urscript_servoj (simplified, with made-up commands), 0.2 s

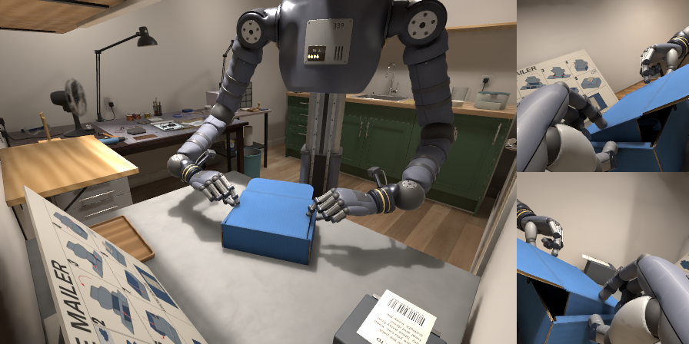R joints -14 29 -1 87 116 -67 -88, 365 -190 86, 10 71 -69, 49 57 66, 8, tips 17 35 120, 15 73 125, 6 43 72, -10 40 64, -22 39 58. L joints -12 24 -22 97 108 -42 -82, 358 39 85, 12 -70 -70, -51 56 -65, 7, tips 18 -36 120, 15 -71 125, 6 -43 72, -10 -40 64, -21 -39 58. Torso joints 842. Base. Camera 933 77 440, -87 -30 -39, -32 95 0
right: servoj([-0.2474, 0.5011, -0.0188, 1.5164, 2.0310, -1.1623, -1.5354])
right: rq_move(234)
right: set_thumb([0.017, 0.035, 0.120])
right: set_index([0.015, 0.073, 0.125])
right: set_middle([0.006, 0.043, 0.072])
right: set_ring([-0.010, 0.040, 0.064])
right: set_little([-0.022, 0.039, 0.058])
left: servoj([-0.2161, 0.4171, -0.3790, 1.6892, 1.8834, -0.7340, -1.4383])
left: rq_move(238)
left: set_thumb([0.018, -0.036, 0.120])
left: set_index([0.015, -0.071, 0.125])
left: set_middle([0.006, -0.043, 0.072])
left: set_ring([-0.010, -0.040, 0.064])
left: set_little([-0.021, -0.039, 0.058])
set_torso([0.842])
set_base([0.000, 0.000, 0.0000])

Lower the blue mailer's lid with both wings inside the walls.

right: servoj([-0.2546, 0.4982, -0.0097, 1.5349, 2.0216, -1.1634, -1.5205])
right: rq_move(186)
right: set_thumb([0.015, 0.016, 0.124])
right: set_index([0.015, 0.076, 0.125])
right: set_middle([0.006, 0.043, 0.075])
right: set_ring([-0.010, 0.040, 0.066])
right: set_little([-0.021, 0.039, 0.060])
left: servoj([-0.1936, 0.4622, -0.4421, 1.7407, 1.8104, -0.6595, -1.3592])
left: rq_move(215)
left: set_thumb([0.015, -0.024, 0.124])
left: set_index([0.016, -0.065, 0.124])
left: set_middle([0.006, -0.043, 0.069])
left: set_ring([-0.010, -0.040, 0.061])
left: set_little([-0.020, -0.039, 0.056])
set_torso([0.841])
set_base([0.000, 0.000, 0.0002])
